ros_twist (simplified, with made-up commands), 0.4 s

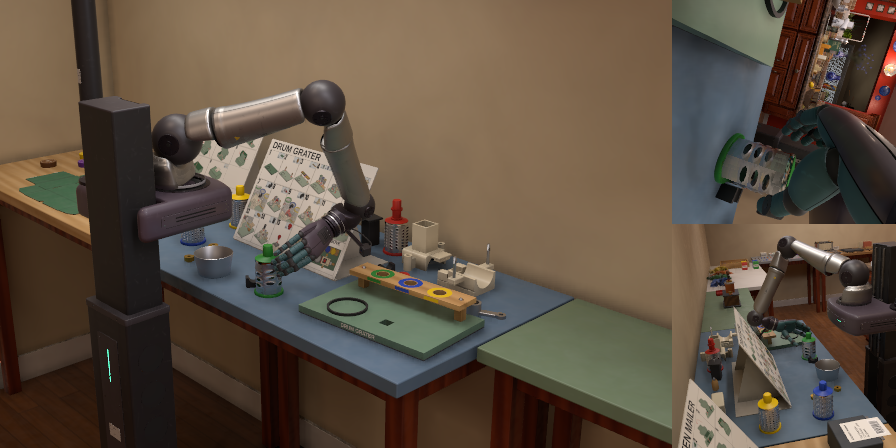R 241 -153 956, -56 66 -50, -77 -64 0, 80, tips 15 -1 125, 21 95 125, 4 95 125, -13 96 122, -28 97 106. Base. Camera -1103 -1706 1759, 66 68 -32, 72 -70 0

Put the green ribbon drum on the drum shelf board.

twist: {linear: {x: -0.011, y: 0.018, z: -0.012}, angular: {x: 0.00, y: 0.00, z: -0.01}}
gripper: {position: 0.081}
thumb: {thumb_x: 0.000, thumb_y: 0.000, thumb_z: 0.000}
index: {index_x: 0.000, index_y: 0.000, index_z: 0.000}
middle: {middle_x: 0.000, middle_y: 0.000, middle_z: 0.000}
ring: {ring_x: 0.000, ring_y: 0.000, ring_z: 0.000}
little: {little_x: 0.000, little_y: 0.000, little_z: 0.000}
cmd_vel: {linear: {x: 0.000, y: 0.000}, angular: {z: 0.000}}
